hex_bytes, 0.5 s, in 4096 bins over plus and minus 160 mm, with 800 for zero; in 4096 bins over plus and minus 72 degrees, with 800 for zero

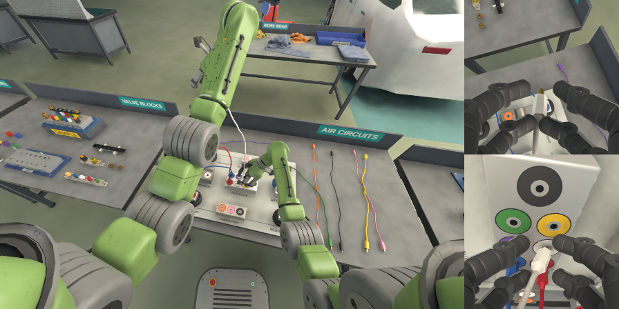R 51 718 422, -49 87 2, -5 0 -100, 20, tips 18 -18 147, 18 18 147, -18 18 147, -18 -17 147. L -107 325 578, -49 82 30, 53 0 85, 19, tips 18 17 147, 18 -18 147, -18 -12 147, -18 5 144. Base. Camera 812, 0 78 63, 100 0 0

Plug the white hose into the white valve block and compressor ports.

7AF83480A800800800D7B80080080080080080080080080080080080094D5E691584A80078ED95800800800800800800800800800800800800800800800
